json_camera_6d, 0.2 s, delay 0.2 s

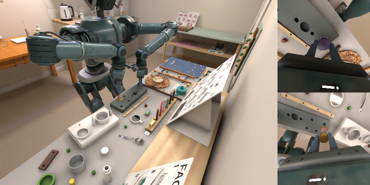R -104 -28 787, -5 80 59, -6 59 -81, 28. L 11 -63 1005, -4 82 57, 8 -57 82, 40. Base. Camera 605, 4 -81 -59
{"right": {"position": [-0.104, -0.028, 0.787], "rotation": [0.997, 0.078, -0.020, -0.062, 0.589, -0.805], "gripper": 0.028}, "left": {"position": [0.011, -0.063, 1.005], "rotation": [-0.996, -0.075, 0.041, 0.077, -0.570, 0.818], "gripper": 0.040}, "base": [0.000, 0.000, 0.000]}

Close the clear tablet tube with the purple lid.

{"right": {"position": [-0.104, -0.027, 0.787], "rotation": [0.997, 0.078, -0.019, -0.062, 0.590, -0.805], "gripper": 0.000}, "left": {"position": [0.011, -0.063, 1.005], "rotation": [-0.996, -0.076, 0.038, 0.075, -0.571, 0.818], "gripper": 0.030}, "base": [0.000, 0.000, 0.000]}
